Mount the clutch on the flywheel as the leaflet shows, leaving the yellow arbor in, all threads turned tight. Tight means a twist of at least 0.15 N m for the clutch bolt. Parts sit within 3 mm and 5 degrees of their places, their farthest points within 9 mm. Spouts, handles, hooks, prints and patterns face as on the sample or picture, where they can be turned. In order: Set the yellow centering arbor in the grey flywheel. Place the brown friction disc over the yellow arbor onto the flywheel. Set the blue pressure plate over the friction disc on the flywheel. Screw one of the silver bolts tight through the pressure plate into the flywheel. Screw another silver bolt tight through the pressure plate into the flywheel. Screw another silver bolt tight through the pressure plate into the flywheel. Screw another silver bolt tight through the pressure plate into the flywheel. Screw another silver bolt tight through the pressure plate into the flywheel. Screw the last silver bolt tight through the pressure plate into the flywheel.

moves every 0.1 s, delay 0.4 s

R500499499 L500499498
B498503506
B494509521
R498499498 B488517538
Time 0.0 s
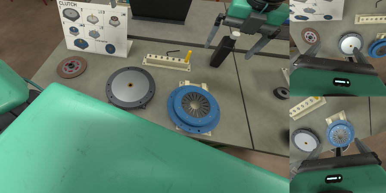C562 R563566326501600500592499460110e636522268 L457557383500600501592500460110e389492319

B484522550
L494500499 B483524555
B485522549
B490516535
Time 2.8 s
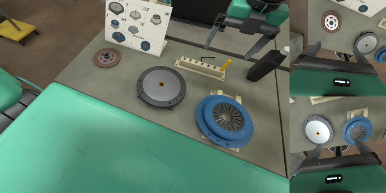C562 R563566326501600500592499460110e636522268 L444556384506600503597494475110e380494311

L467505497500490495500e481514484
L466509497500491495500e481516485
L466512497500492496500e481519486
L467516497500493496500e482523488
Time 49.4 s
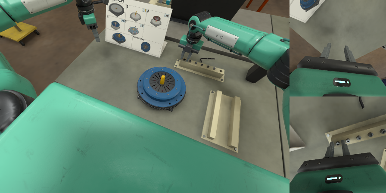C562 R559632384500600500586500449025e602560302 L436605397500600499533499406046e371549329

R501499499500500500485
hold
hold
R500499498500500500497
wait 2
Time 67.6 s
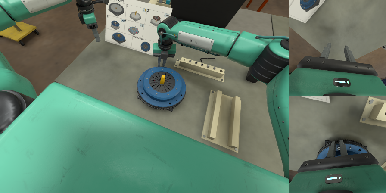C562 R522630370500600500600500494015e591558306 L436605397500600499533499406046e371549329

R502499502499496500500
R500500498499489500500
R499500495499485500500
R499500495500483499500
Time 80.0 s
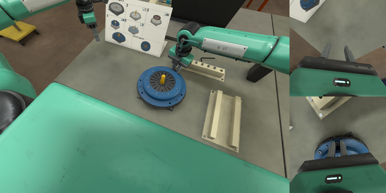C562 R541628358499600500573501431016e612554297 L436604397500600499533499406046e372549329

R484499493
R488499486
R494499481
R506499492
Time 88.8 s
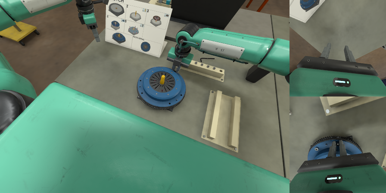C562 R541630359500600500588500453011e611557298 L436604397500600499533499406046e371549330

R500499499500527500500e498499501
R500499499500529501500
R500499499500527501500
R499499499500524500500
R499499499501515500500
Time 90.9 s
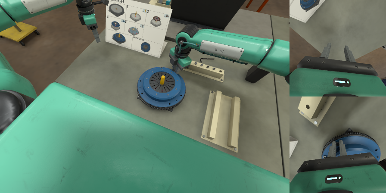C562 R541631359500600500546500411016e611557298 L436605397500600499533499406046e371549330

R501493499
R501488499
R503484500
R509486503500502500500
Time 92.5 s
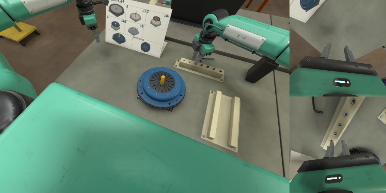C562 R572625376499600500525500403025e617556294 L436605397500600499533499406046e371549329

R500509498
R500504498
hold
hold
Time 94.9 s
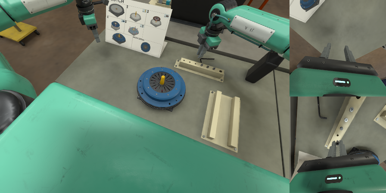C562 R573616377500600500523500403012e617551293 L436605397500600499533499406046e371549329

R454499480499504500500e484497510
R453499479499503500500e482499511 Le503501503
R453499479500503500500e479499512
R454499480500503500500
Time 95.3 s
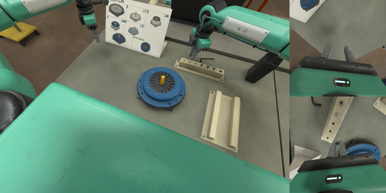C562 R557616371500600500519500402012e614550296 L436605397500600499533499406046e371549329

R453498481500504501500
R454498480500504501500
R454499480500503501500
R453499481500503500500
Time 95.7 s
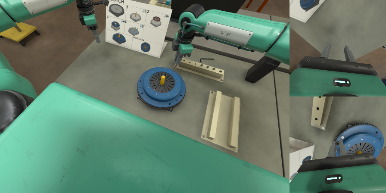C562 R536615362501600500514500401012e605548301 L436605397500600499533499406046e371549330

R454499480500504500500
R457499481500503500500
R462499484500502501500
R471501487500502501500
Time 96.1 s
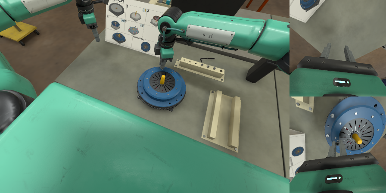C562 R515615354500600500508500400012e594548306 L436604397500600499533499406046e371549330

R482504491500502500500
R491509495
R497516497
R500518499
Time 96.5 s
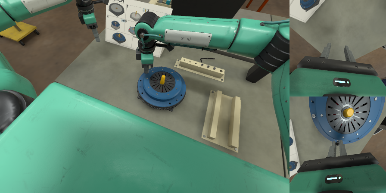C562 R497615347500600500504500400012e583548309 L436605397500600499533499406046e372549330

R501515499
R501510499
hold
hold
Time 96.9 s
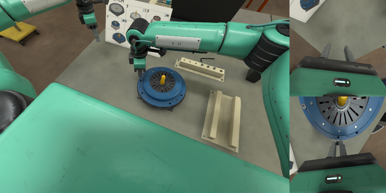C562 R494621345500600500503500400012e580552310 L436604397500600499533499406046e372549330

hold
hold
hold
R500500498
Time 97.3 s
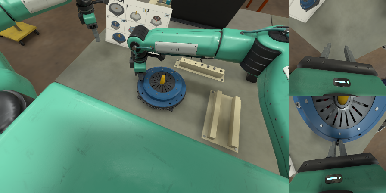C562 R494624345500600500503500400012e580553310 L436604397500600499533499406046e372549330

R500501497
R500502497
R500502497500499500500
R500502497
R500504498
R500505499500501500500
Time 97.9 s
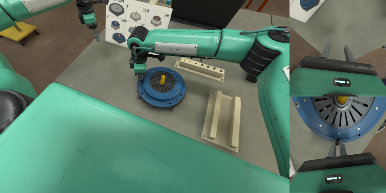C562 R493625345500600500503500400012e580554310 L436604397500600499533499406046e372549330

R501506499500503500500
R501505498500509500500
R501507498500515500500
R500506498500516500500
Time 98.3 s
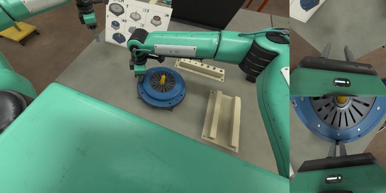C562 R493627345500600500503500400012e580555310 L436604397500600499533499406046e372549330

R500501498500514500500
R500500498500508500500
hold
hold
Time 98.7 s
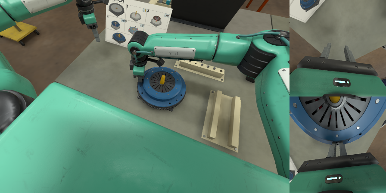C562 R493629345500600500485500401012e580556310 L436605397500600499533499406046e372549330

R500500498500500500503
hold
hold
R502498503
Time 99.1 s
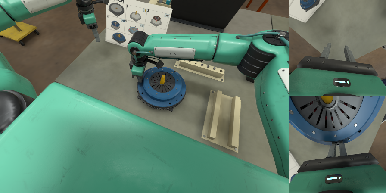C562 R493629345500600500477500403012e580556310 L436604397500600499533499406046e372549330

R502498506
R494498505
R487498504
R488499500
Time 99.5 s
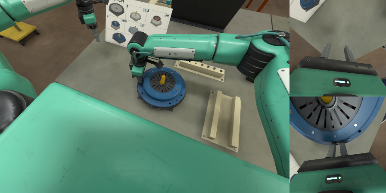C562 R493629345500600500478500403015e579556310 L436604397500600499533499406046e372549330

R495499494
R509499489
R519498490
R518499499
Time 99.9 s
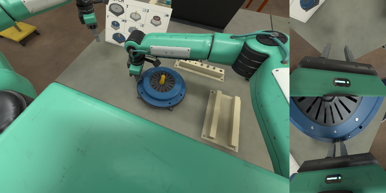C562 R489629346500600500477500403015e575556311 L436605397500600499533499406046e372549330

R509499505499500500500
R493499508
R482499506
R484499501
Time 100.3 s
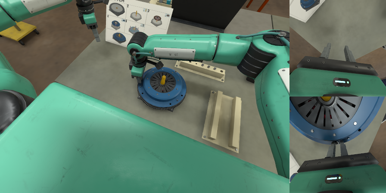C562 R494629344500600501478501403015e581556309 L436605397500600499533499406046e372549329

R495500494
R509499489
R518498490
R518498499
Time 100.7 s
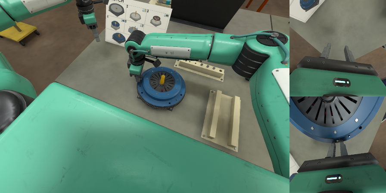C562 R490629346500600500478500403015e576556311 L436605397500600499533499406046e372549330

R509498505
R493499508
R482500506
R484500501
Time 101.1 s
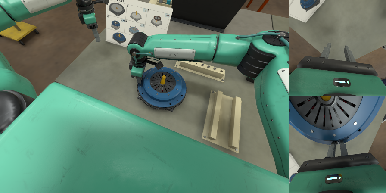C562 R494630344500600501478500403015e581556309 L436605397500600499533499406046e372549329

R495500494
R509499489
R518498490
R518498498
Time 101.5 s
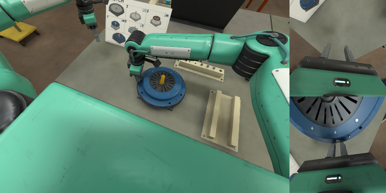C562 R490630346500600500478500403015e576557311 L436605397500600499533499406046e372549330

R508498505
R493499508
R482500506
R484500501
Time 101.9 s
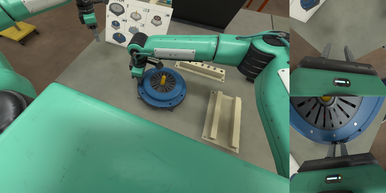C562 R494630344500600501478500403015e581556309 L436605397500600499533499406046e372549329

R494500494
R508499489
R518498490
R519498499
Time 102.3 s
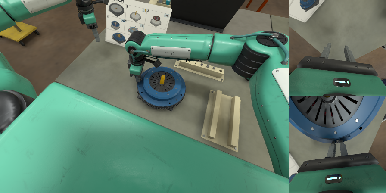C562 R490630346500600500478500403015e576557311 L436605397500600499533499406046e372549330

R509498505
R493498508
R482499506
R484500501
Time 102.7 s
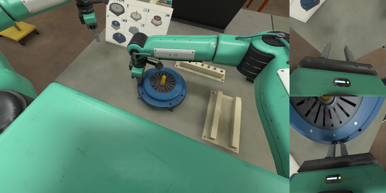C562 R494630344500600501478500403015e581556309 L436605397500600499533499406046e372549329

R494500494
R509499489
R518498490
R518499499
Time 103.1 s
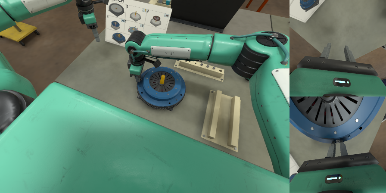C562 R490630346500600500478500403015e576557311 L436605397500600499533499406046e372549330

R509498505
R494499508
R483499506
R484499501
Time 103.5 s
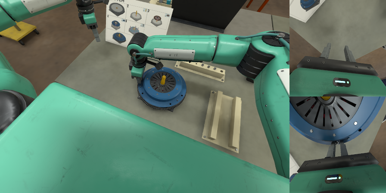C562 R494630344500600501478501403015e581556309 L436605397500600499533499406046e372549329

R494499494
R508499489
R518499490
R518499499
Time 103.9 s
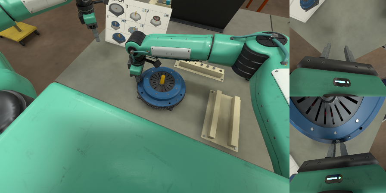C562 R490630346500600500478500403015e576557311 L436605397500600499533499406046e372549330

R510499505
R493499508
R483499506
R485500501
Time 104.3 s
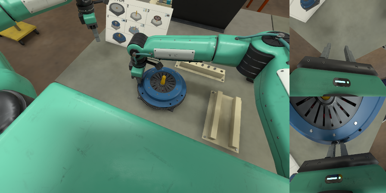C562 R494630344500600501478501403015e581556309 L436605397500600499533499406046e372549329

R494500494
R508499489
R517499490
R519499499
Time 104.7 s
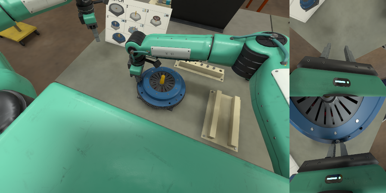C562 R490630346500600500478500403015e576557311 L436605397500600499533499406046e372549330

R518499506
R508500508
R498500506
R490500499
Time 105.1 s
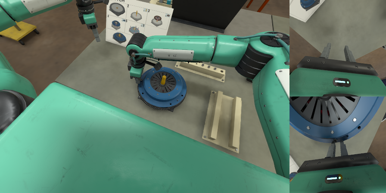C562 R492630344497600501479500402015e582557309 L437605396501600499533499406046e373549329

R493500494
R504500490
R515500490
R517499497
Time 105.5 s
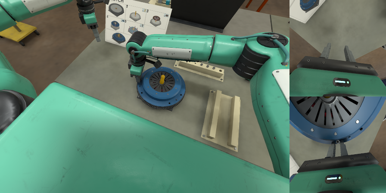C562 R490630346499600500477500403015e576557311 L436604397500600499533499406046e371549330

R511500505
R495500508
R483500506
R483500501
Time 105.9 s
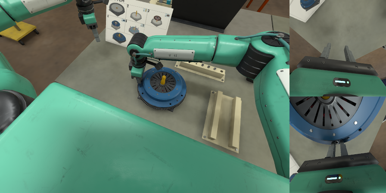C562 R494630344500600501478501403015e581556309 L436605397501600499533499406046e372549329

R491500495
R497500493
hold
hold
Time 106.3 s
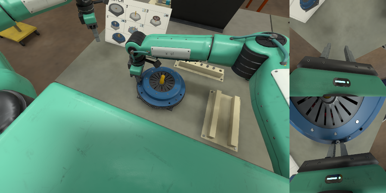C562 R490630346500600500477500403015e575557311 L436605397500600499533499406046e372549330

hold
R507499496
R514499494
R515500500
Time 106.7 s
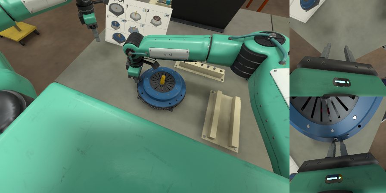C562 R489630345500600500477500403015e576557311 L436604397500600499533499406046e372549330

R515500506
R510500507
R507500507500500497500
R503500499500493498500
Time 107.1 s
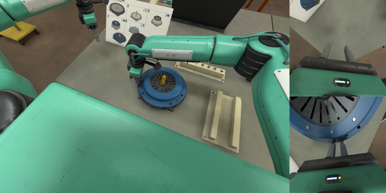C562 R491630344498600501479500402014e580557309 L437605397501600499533499406046e373549329

R507500496501486499500
R507500496501483499500
R504500498500485499500
R501500499500491500500
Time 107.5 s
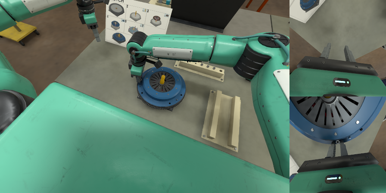C562 R492630346499600500482500402015e578557310 L436604397500600499533499406046e372549330

hold
R499500499500499500500
R499500499500500500485
R499500498500500500500
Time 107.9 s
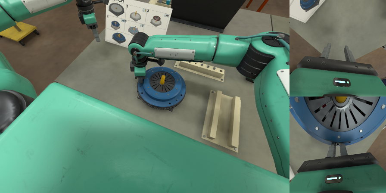C562 R494630345500600500503500400015e580557310 L436604397500600499533499406046e372549330

hold
hold
R499500499500502500500
R499500499500510500500
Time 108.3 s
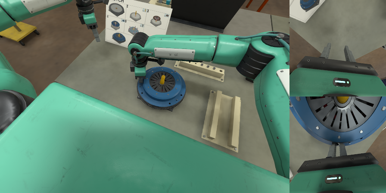C562 R494630345500600500503500400011e580557310 L436604397500600499533499406046e372549330

R499500499500520501500
R499500499500527501500
R500500499500530500500
R500500499500528500500
R500500499500524500500
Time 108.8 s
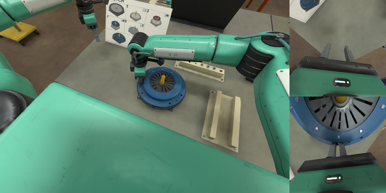C562 R494630345500600500493500400011e580557310 L436604397500600499533499406046e372549330

R501500498500515500500
hold
R501500498500500500500
R501500498500497500500
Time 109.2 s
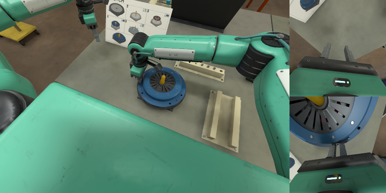C562 R493630345500600500455500411012e580557310 L436605397500600499533499406046e372549330

hold
hold
hold
R501500498500502500500
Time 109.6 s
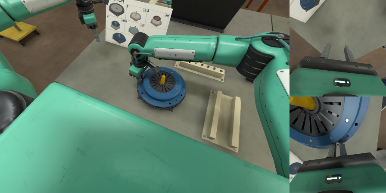C562 R493630345500600501448500414012e580557310 L436605397500600499533499406046e372549330

R501500498500503500500
R501500498499503500500
hold
hold
R501500498500499500500
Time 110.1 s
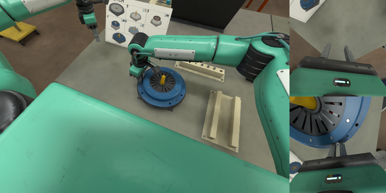C562 R493630345500600501449501414012e580557310 L436604397500600499533499406046e372549330

R501500498500497500500
hold
hold
hold
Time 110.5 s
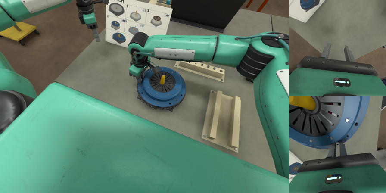C562 R494630345500600500448500415012e580557310 L436604397500600499533499406046e372549330

R500500498500501500500
R500500498500503500500
hold
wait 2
R500500498500501500510
